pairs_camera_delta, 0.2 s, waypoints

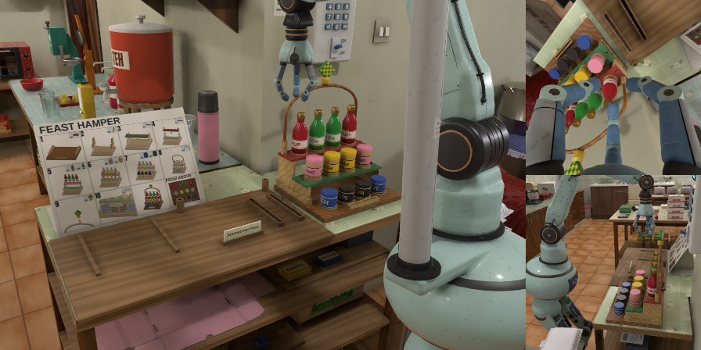R 90 -222 1250, 1 90 43, -80 -25 55, 39, tips 0 -28 146, 24 14 146, -24 14 147. Base. Camera 634, 3 -92 -40

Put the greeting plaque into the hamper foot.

position x=-24 y=+41 z=-27 rotation rx=-0.5 ry=-6.5 rz=-2.6 grip=+1 index index_x=+0 index_y=+0 index_z=+0 middle middle_x=+0 middle_y=+0 middle_z=+0 | base forward=+0 left=+0 turn_left=+0.0
